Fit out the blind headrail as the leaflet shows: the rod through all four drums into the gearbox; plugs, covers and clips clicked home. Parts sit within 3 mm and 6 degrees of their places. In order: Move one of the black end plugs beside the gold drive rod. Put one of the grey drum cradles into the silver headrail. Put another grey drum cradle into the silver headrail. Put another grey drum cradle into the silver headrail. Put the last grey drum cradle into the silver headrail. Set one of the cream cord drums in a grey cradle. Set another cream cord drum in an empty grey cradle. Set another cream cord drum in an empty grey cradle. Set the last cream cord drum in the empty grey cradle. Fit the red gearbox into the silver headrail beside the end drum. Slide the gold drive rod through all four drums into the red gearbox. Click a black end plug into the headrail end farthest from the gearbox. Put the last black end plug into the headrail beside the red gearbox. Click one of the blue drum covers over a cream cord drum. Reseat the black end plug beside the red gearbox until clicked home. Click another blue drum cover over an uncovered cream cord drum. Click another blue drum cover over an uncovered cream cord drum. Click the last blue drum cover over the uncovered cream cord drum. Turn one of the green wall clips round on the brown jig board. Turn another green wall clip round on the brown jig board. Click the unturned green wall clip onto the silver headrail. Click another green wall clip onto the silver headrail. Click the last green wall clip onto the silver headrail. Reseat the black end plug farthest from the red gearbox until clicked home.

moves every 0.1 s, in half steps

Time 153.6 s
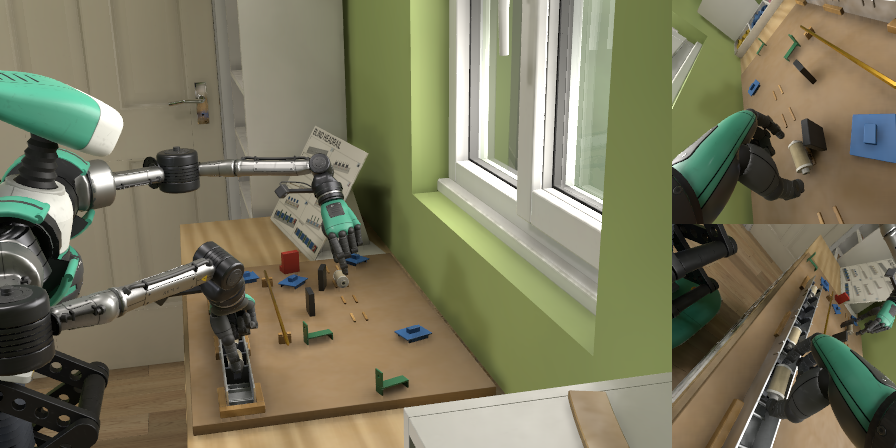C517 R448654565516599499480505598034t515512624i515577625m506545563r490543556l478542551e394600481 L495651674515599503479501598044t515494624i515413625m506457574r490460566l479461559e403603704

R502512496511502501500
R502512499507500502500
R500510500
R500510500
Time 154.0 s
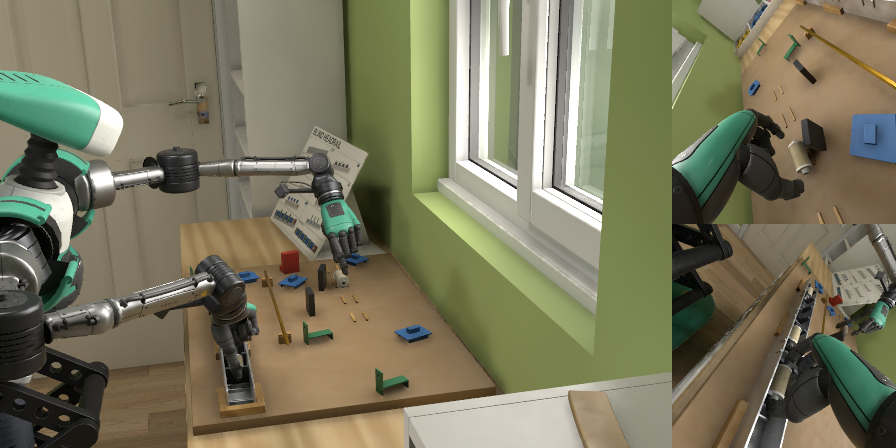C517 R449657565514599504480499598034t515512624i515577625m506545563r490543556l478542551e392601480 L495651674515599503479501598044t515494624i515413625m506457574r490460566l479461559e403603704

R499510498
hold
hold
hold
